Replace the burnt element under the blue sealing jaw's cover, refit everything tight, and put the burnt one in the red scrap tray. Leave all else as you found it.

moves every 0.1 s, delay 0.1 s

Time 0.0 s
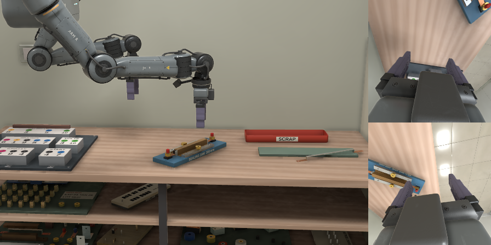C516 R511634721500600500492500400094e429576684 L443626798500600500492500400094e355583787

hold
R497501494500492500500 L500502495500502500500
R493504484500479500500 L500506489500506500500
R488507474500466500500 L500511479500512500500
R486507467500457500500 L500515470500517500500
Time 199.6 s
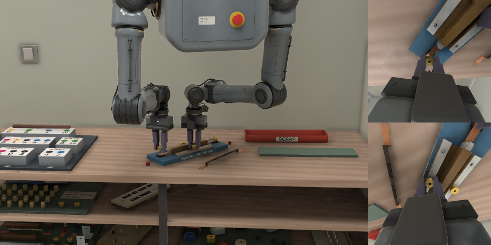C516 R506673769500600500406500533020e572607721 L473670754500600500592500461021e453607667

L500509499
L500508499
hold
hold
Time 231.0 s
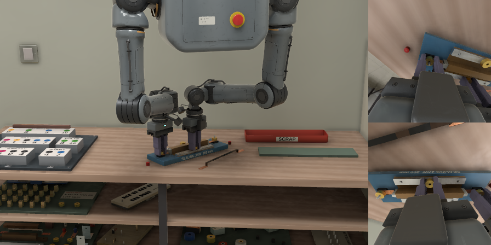C516 R506674769500600500427500431020e572607722 L473674754500600500576500565021e456607671

R499500500500554501500 L500500499500552500500
R499500500500553501500 L500500499500551500500
R499500500500553501500 L500500499500552500500
R499500500500554501500 L500500499500553500500
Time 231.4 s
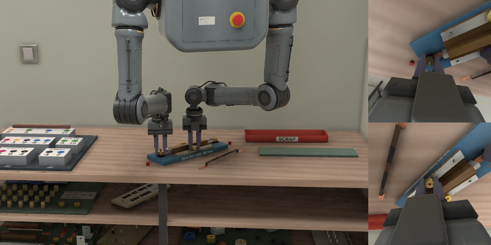C516 R506674769500600500401500513020e574608715 L473674754500600500599500486021e454607668

R499500500500554501500 L499500499500554500500
R499500500500551501500 L499500499500551500500
R499500500500533501500 L501500499500533500500
R500500500 L503500499500513500500
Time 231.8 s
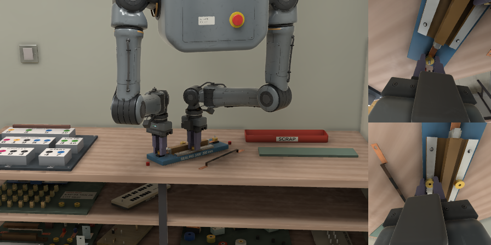C516 R506674769500600500427500568021e575608713 L472674755500600500573500432022e453607667

R500500500500505500500
hold
hold
R500500500500522500500 L504500499500521499500
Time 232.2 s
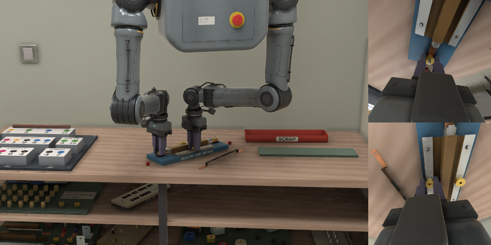C516 R506674769500600500429500571021e575608712 L472674755500600500570500429022e452607667

R500500500500538500500 L504500499500537499500
R500500500500530501500 L504500498500528500500
L504500498
L504500498499504499500
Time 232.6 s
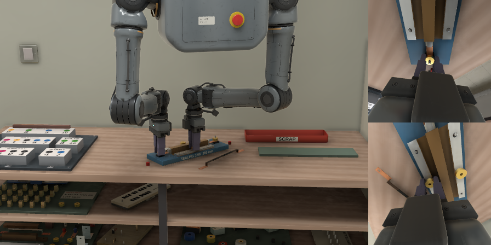C516 R506674768500600500456500590021e575608711 L472674755499600501542501409021e452607667

hold
R500500501501504500500
hold
hold
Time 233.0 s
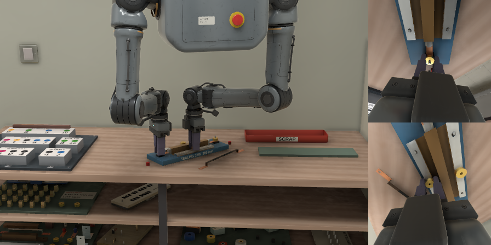C516 R506674768500600500458500591021e575608711 L472674755500600501541501409020e452607667

R500500501500508500500 L504500498499507499500
R500500501500511500500 L504500498499510499500
R499500501501510501500 L504500498500509500500
hold
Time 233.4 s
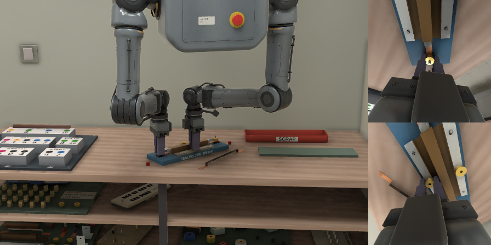C516 R506674768500600500464501593021e575608711 L472674755500600500536500407021e452607667

hold
hold
L504500498499503499500
hold
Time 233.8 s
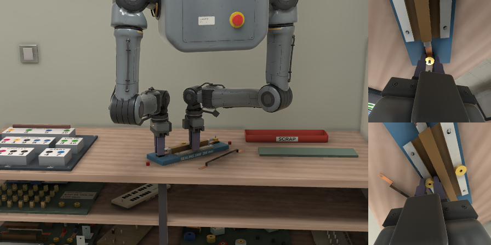C516 R506674768500600500466500594021e575608711 L472674755499600501534501406021e451607667

hold
R499500501500521500500 L504500498499521499500
R499500501500537500500 L504500498499537499500
R500500501500530501500 L504500497499530499500
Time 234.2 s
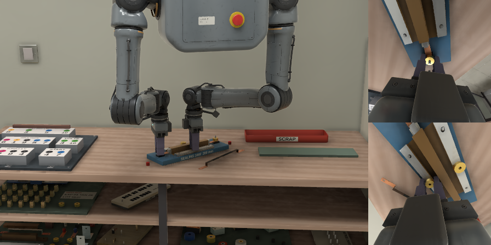C516 R506674768501600500484501599023e575608711 L472674755500600500516500401022e452607668

R500500501501513501500
hold
hold
hold
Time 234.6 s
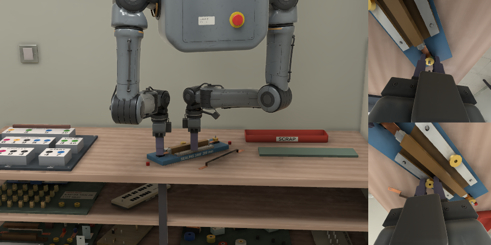C516 R506674768500600500501500600022e575608711 L472674755500600500499500400022e452607668

R500500501501502500510 L502500497499502500510
R500500501501502500505
hold
hold
L500500501500500500500
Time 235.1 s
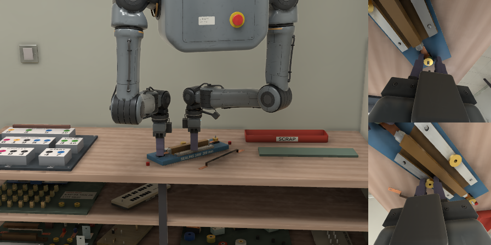C516 R506674768500600500502500600022e575608711 L473674754500600500497500400032e452607668

L500500501
R501500501500500500500
hold
hold
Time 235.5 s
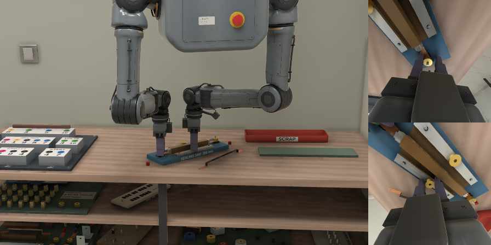C516 R506674768500600500503500600027e575608711 L473674754500600500497500400032e452607668

hold
R501488502500502500500 L499492500
R506479506500505500500 L499484500500498500495
R518482519500515500500 L498481498500492500500
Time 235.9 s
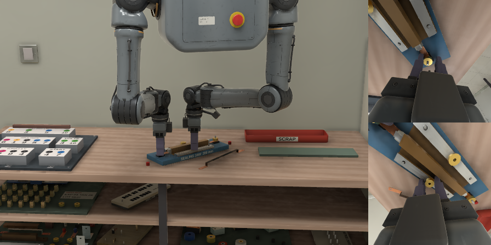C516 R506672769500600500504500600027e575608711 L473673754500600500497500400032e453607668

R530490532500524500500 L495482495500484500500
R535496537500529500500 L491489491500474500500
R536498537500530500500 L488496489500467500500
R536499537500530500500 L487500488500464500500
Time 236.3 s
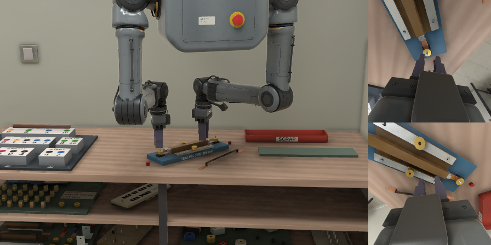C516 R517667781500600500535500594027e575608711 L471666752500600500521500402027e455606663

R536500537500530500500 L487502488500463500500
R537501537500530499500 L487506488500463500500
R536503536501529499500 L487509488500465500500
R532507532501526499500 L489512491500471500500
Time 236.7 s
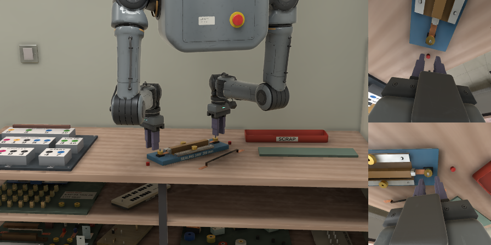C516 R533667797500600499573501569027e573608716 L465667747500600500570500428027e454604657

R525512526500520500500 L493515493500479500500
R513513515500511500500 L497513496500489501500
R504512505 L499508498
R500508499 L499504500500500500500
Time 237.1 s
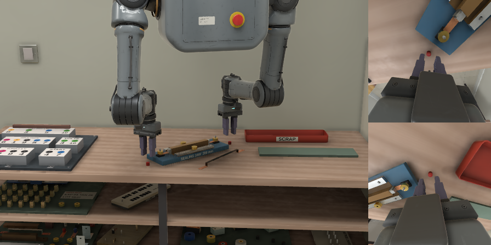C516 R544671808500600500590500544027e570607722 L461672744500600500589500455027e454604654

hold
R500500500
hold
hold
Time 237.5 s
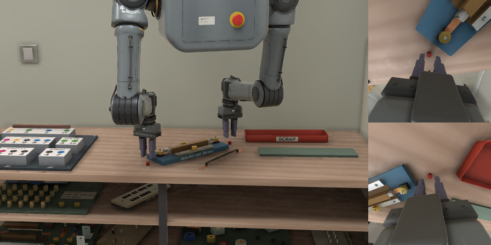C516 R544673808500600500590500544027e570607722 L461673744500600500589500455027e454604655

hold
R500510501 L500509500
R500519502e490498503 L500518500
R500518501 L500518500
R499512500 L499512501
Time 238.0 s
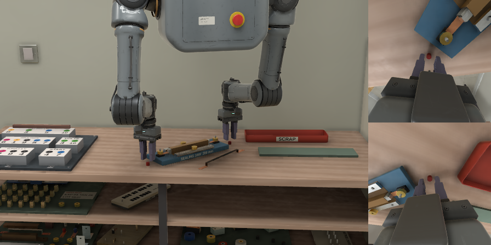C516 R545677808500600500590500544027e568607723 L461677744500600500589500455027e454604655

R501506500 L500506500
hold
hold
R499500500500501500473 L499500500500500500473
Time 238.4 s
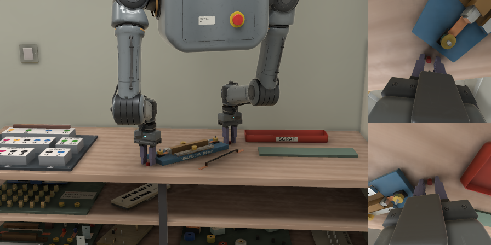C516 R544681808500600500590500544027e567606724 L461681744500600500589500455027e455604656

hold
hold
hold
hold
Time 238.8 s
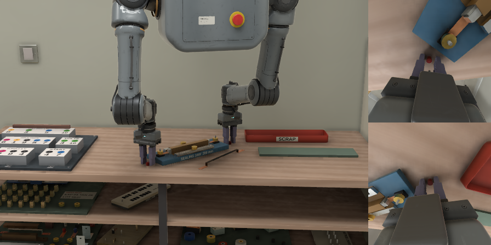C516 R544681808500600500590500543015e567606724 L461681744500600500589500455027e455604656

hold
hold
hold
R500488500 L500489501
R499476499 L501477501
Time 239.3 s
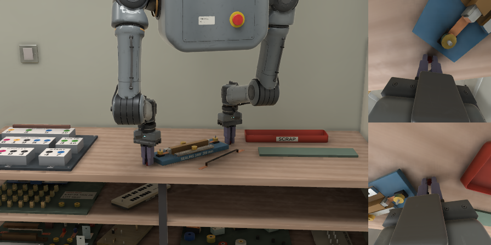C516 R544681808500600500590500543013e567606724 L461681744500600500589500455012e455604656

R495467496 L504468504
R488463491 L508463508
R480466485 L515465515
R474473481 L520472519e489506524
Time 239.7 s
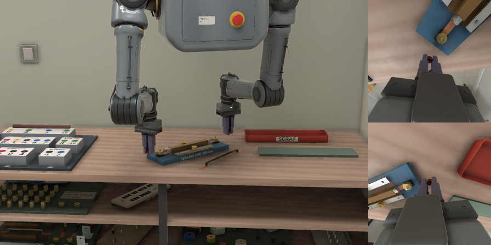C516 R542667806500600500590500543013e571607722 L463668746500600500589500455012e453604656

R473485480 L521484521
R475496482 L519495519
R484505489 L512504511
R493508496 L505507504
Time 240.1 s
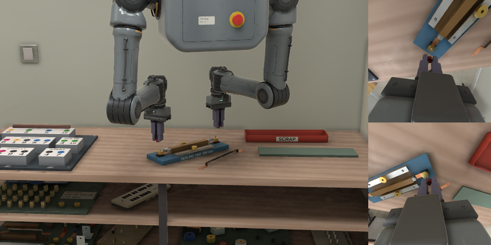C516 R530660798500600500590500543013e574607721 L471660754500600500589500455012e450606666

L501505501
hold
R500500500
hold
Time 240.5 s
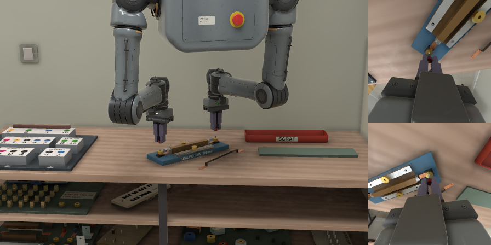C516 R529662797500600500590500543013e573607720 L473662755500600500589500455012e451607667

hold
hold
hold
R500506500 L499507500
R499512500500499500500 L499512500
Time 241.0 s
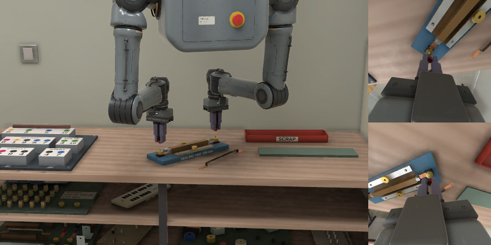C516 R529663797500600500590500543013e573607720 L473663755500600500589500455012e451606667

R499512500 L499512499
R500509500 L500509500
R500507500 L500507500
R500507500 L500506500
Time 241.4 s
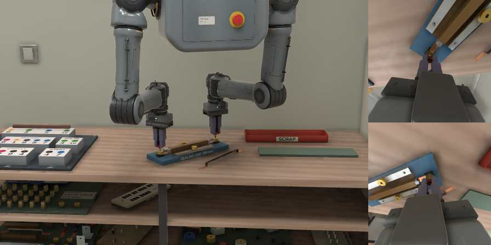C516 R528667797500600500590500544013e571607719 L472667755500600500589500455012e452607667

R500504500 L500504500
hold
hold
hold
R500503500 L500503500
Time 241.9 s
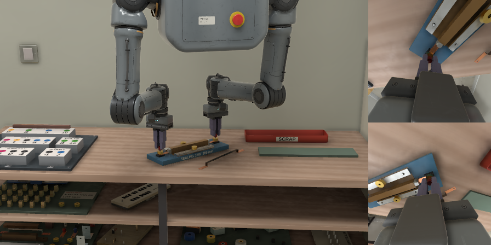C516 R528668797500600500590500544013e571607719 L472668755500600500589500455012e452607667

R500506500 L500506500
R500508500 L500508500
R500509500 L500509500
R500513499 L500513499
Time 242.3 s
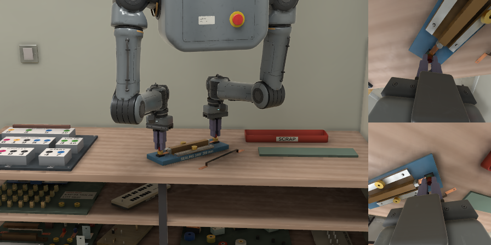C516 R528669797500600500590500544013e570607719 L472669755500600500589500455012e452606667

R500515499 L500515499
R500516499 L500516499
R500515499 L500515499
hold
hold
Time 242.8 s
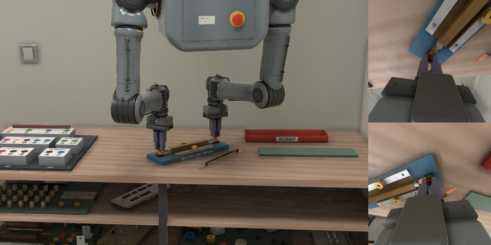C516 R528669797500600499590500544013e570607719 L472669755500600500589500455012e452606668

hold
R500510499 L500510499
R500505499 L500505499
R500502499 L500502499
R500499499 L500499500
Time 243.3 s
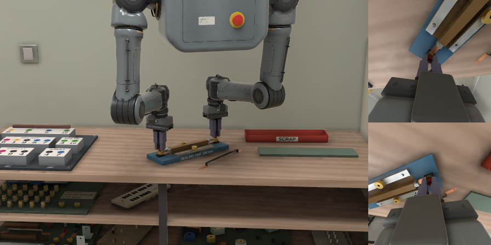C516 R528669797500600500590500544013e570607719 L472669755500600500589500455012e452607667

hold
R500499500
hold
hold
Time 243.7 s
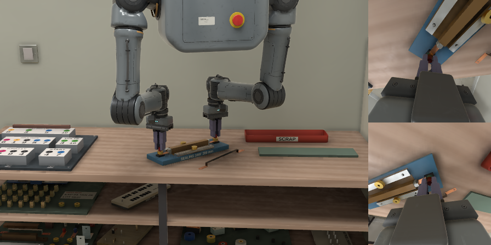C516 R528669797500600500590500544013e570607719 L472669755500600500589500455012e452607667

hold
hold
R500500500500500500517 L500500499500500500517
hold
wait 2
